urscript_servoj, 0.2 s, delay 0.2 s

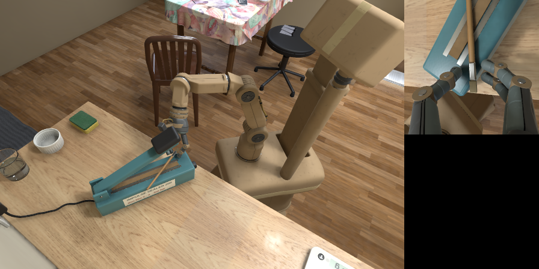R joints 4 13 76 2 98 9, 396 99 91, 20 52 -83, 74 -64 -22, 24, tips 0 -20 122, 10 19 123, -10 19 123. Torso joints 188. Camera 438 594 790, -16 -61 -77, -98 20 5
servoj([0.0652, 0.2276, 1.3182, 0.0433, 1.7080, 0.1544])
rq_move(198)
set_thumb([0.000, -0.020, 0.122])
set_index([0.010, 0.019, 0.123])
set_middle([-0.010, 0.019, 0.123])
set_torso([0.188])

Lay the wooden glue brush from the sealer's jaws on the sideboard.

servoj([0.0650, 0.2272, 1.3190, 0.0432, 1.7066, 0.1544])
rq_move(222)
set_thumb([0.000, -0.015, 0.122])
set_index([0.010, 0.013, 0.123])
set_middle([-0.010, 0.013, 0.123])
